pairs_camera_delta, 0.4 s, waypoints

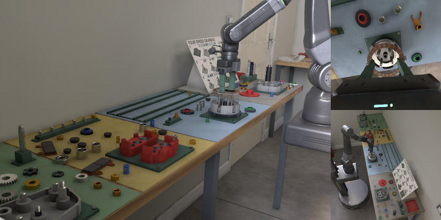R 250 -88 1485, -3 96 27, 63 -19 75, 64. Base. Camera 1283, 3 -96 -27

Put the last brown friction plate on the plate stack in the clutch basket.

position x=-1 y=+10 z=+2 grip=+6 | base forward=+0 left=+0 turn_left=+0.0
